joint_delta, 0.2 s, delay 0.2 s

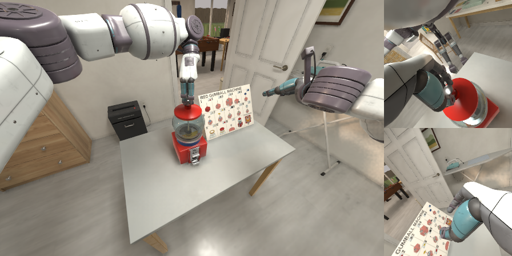R joints 112 75 -77 133 32 -80 145, 721 -334 1142, 74 35 -57, 43 -90 0, 27, tips 21 25 153, 22 92 155, 9 54 93. L joints 134 17 -103 67 136 -110 -124, 737 19 1103, 1 -2 -100, 100 5 1, 24, tips 23 -36 153, 34 -81 154, 8 -80 154. Torso joints 418. Base. Head 0 41. Camera 227 -1 1378, 75 0 -66, 0 -100 0

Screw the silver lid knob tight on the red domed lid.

R499498499499499499500501t500500500i500500500m500501499 L549448412503461446244503t500502500i500498500m500499500 B500500500 E500500
